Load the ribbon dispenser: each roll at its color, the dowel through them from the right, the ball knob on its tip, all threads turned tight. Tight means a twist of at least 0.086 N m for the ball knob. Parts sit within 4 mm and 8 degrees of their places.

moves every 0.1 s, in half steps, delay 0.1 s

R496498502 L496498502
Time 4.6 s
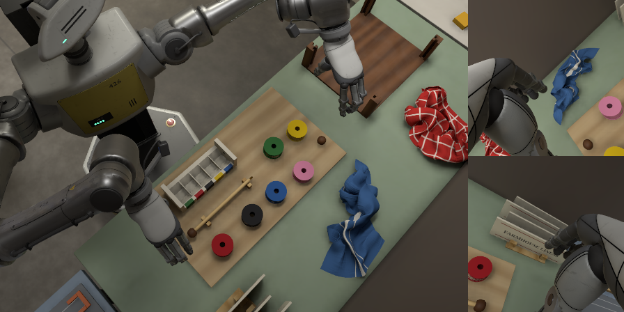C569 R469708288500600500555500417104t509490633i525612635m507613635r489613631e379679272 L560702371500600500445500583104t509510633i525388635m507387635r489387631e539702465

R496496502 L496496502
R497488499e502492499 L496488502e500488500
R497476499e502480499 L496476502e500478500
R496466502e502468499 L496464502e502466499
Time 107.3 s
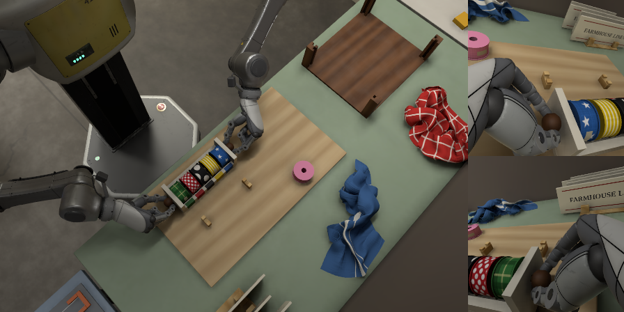C569 R457759313558564550570493428010t515532634i517567635m507548568r488547560e321741314 L500759357441565452430489571010t516467634i516431635m507452568r489455561e535700480

R502500499528500529500t501522493 L491498505468500472500t502479493e440592546
R503500500528500529500t501522493 L491498505469500474500t502479493e431594543
R502500499529498531500t501522493 L491498502469500474500t502479493e419598541
R502500499530498529500t501522493 L491500502468500472500t502479493e405604537
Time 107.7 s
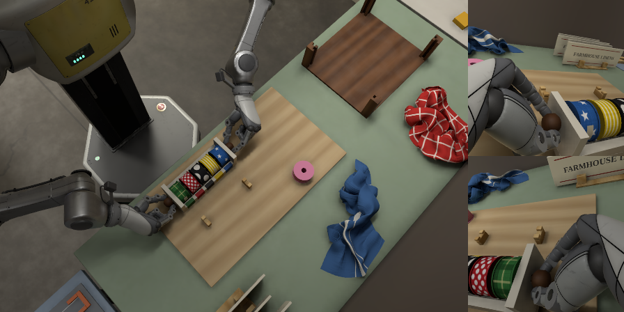C569 R457759313545563563568522430010t515532634i517567635m507548568r488547560e327732301 L500759358454564438431518570010t516467634i516431635m507452568r489453560e524717490

R502502499528500529500t501522493 L491500502468500472500t502479493
R501502502528500529500t501523493 L491500502468500472500t502479493
R501502502528500529500t501522493 L491500502471500472500t502479493
R503502500526500528500t501523493 L491502502472498474500t502479493
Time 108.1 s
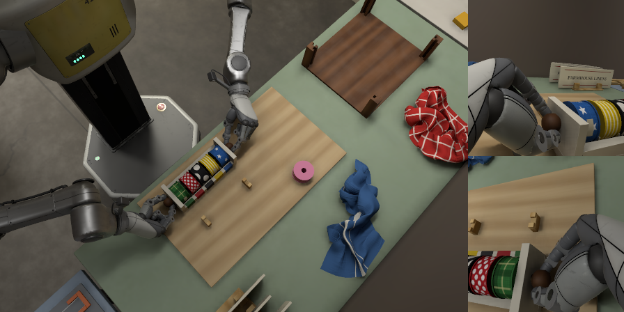C569 R457760313532557576561549438010t515532634i517567635m507548568r488547560e334723291 L500758358466557425438546563010t516467634i516431635m507452568r489453560e502738497

R501502502521498521500t501523493 L494502502477498480500t502479493
R500500503513498512500t501522493 L495502504487500488500t502479493
Rt501522492 L496498501493500495500t502479493
Rt501523492 L497498500496500498500t502479493
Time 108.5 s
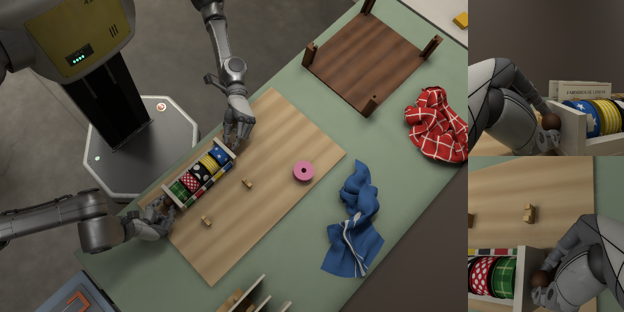C569 R457760313525550583554564445010t515532634i517567635m507548568r488547560e340719286 L500759358473551419444561557010t516467634i516431635m507452568r489453560e476754495

Rt501523493 Lt502479493
Rt501522493 Lt502479493
Rt501522493 Lt502479493
Rt501512497i502489497 Lt501489497i502511497
Rt500501500i500500501 L497498500499500498500t500500501i500501500
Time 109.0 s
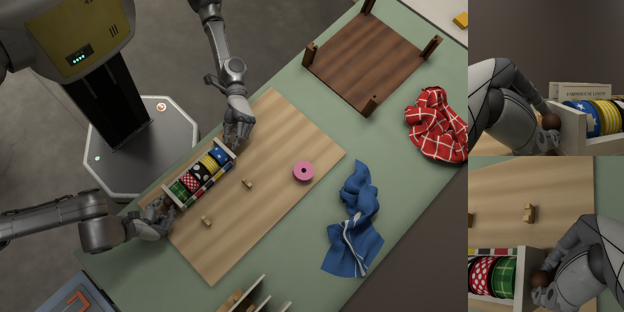C569 R457760313525550583554564445010t515532634i517567635m507548568r488547560e340719286 L500759358474551418444562556010t516467634i516431635m507452568r489453560e474756494

R498498504497500497500t500499500i500501500 L497496500503500503500t500501500i500499500
R497496503489500491500 L499496498509500511500
R497494503482500482500t500499500i500500499 L500496497518500518500t500500499i500499500
R497492503478500474500t500499500 L502496499524500525500i500499500
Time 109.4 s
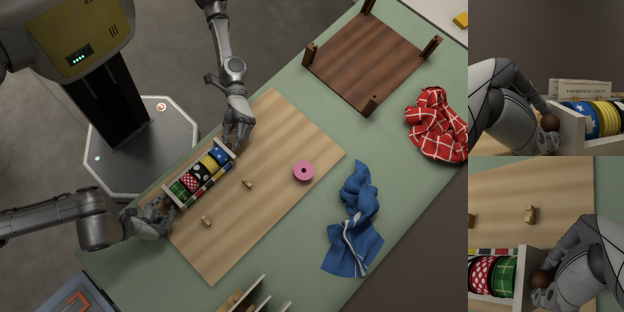C569 R457759313527553580557559442013t515530634i517569636m507548568r488547560e339719287 L499759357471553420441556558013t515470634i516430636m507452568r489453560e479753496

R495492504475500471500t500497500i500503500 L503496500528500526500t500502500i500496500
R493494504472500471500 L504496499529500528500t500502500i500497500e648378476
R493496504472500471500 L504496499529500528500
R494496505472500471500i500502500m500499503r500499503 L504498499529500528500i500499500m500501504r500502504
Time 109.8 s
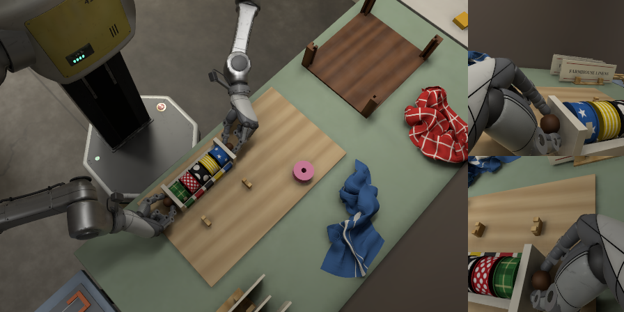C569 R456758313538561570566534434017t515527634i517572635m507548568r488547560e331724293 L500758357460560431432531567016t515472634i516426636m507452568r489453560e511731495

R495498507472500471500m500499506r500499505 L502498499531502526500m500501506r500501505
R495498507472500471500m500500506r500499506 L502498499531502526500m500500506r500501506
R495500507472500471500m500500507r500499506 L503498497529502528500m500500505r500501506
R494500505472502471500i499500500m500500506r501499505 L503498497528500526500m500499504r500501505
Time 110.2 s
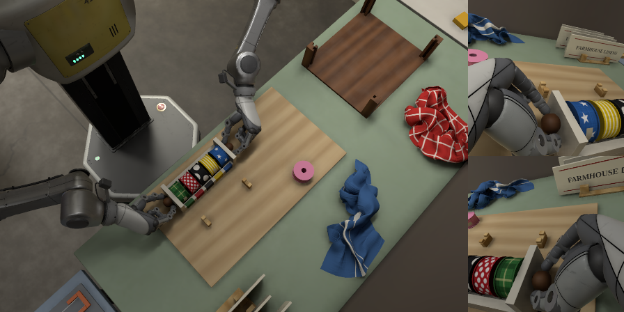C569 R456758313551565557571506430018t515527634i517574636m507548574r489546566e324733303 L500759357446564445429502571017t515472634i516425636m507452574r489455566e528711487

R494500505472502471500m500499504r501498504 L503496497528500526500m500500502r500502504
R495500507472500471500m500500502 L503498497531500526500m500500502e546410443
R497502505472500471500m500500502r500499502 L503498497531502526500m499500502
R495502504472500471500 L502500496529502528500m499500502
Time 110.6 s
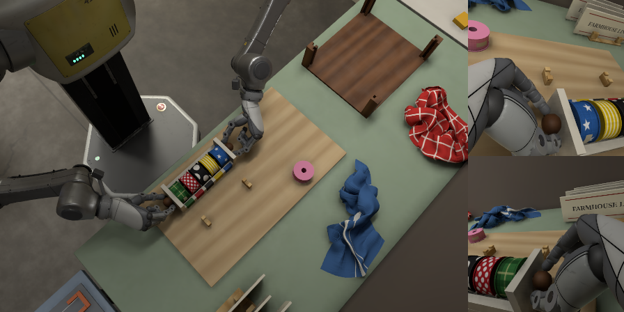C569 R456758314564563543569477432017t515527634i516574636m507547579r489544570e319742317 L500759357433561458432473568017t515472634i516425636m507453577r489457571e538694477

R495502504474500470500 L500500497529500528500m500500502
R495502504474500470500 L502500499531500526500m500500502
R495502504474500472500 L502500499528502523500e518396411
R495502504478500477500 L502500496523502520500m500500501
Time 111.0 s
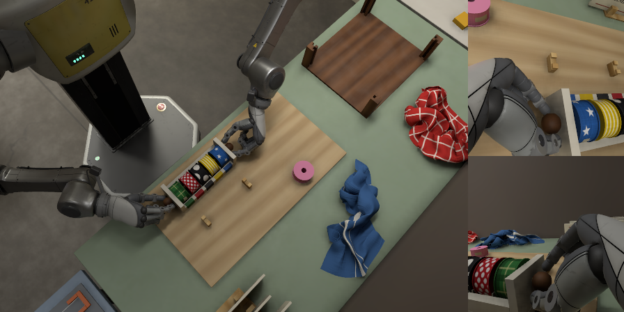C569 R456758314577556531562450439017t515527634i516574636m507547580r489543571e317750331 L500759357421553470441446560017t515472634i516425636m507453579r489457571e544677463

R497502503486500483500 L502498499517500514500
R498500501492500491500 L500498500
hold
hold
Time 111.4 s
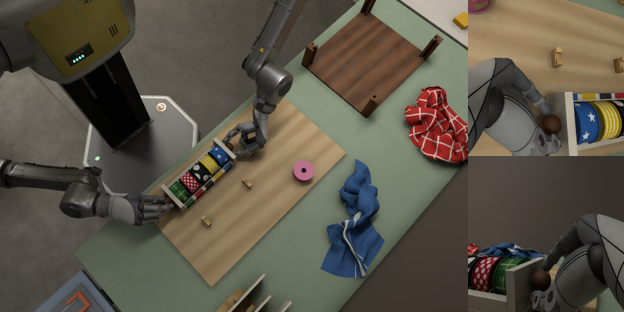C569 R456759314582551526556438445017t515527634i516574636m507547580r489543571e317753339 L501759357417549475446436554017t515472634i516425636m507453580r489457571e545662450

hold
hold
R498500501504500502500t500501500i500498500 L497500503499500498500i500503500
R500498500507500505500t500504500i500494500 L495500504496498495500t501496501i500506500
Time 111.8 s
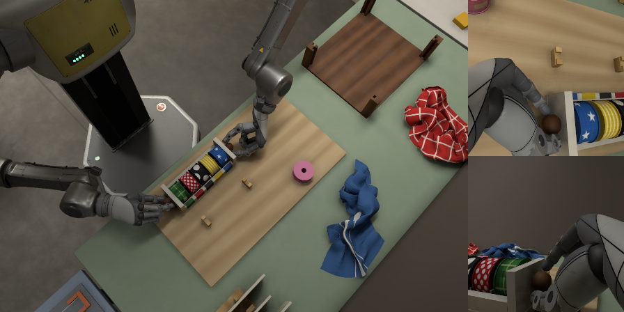C569 R456759314582551526556439444017t515527634i516574636m507547580r489543571e317753339 L501759357417549475446436554017t515472634i516425636m507453580r489457571e545662450

R500496500515498514500 L494498505485498486500
R502496499522498523500t501504500i501494500 L495496504475500477500t501496500i500506500
R502496499526500528500t500501500i501497499 L497494505471500472500i500502500
R503496497528500529500t501509498i502489497m500500498r500500498 L497496505471498472500t501491497i502510497m500500499
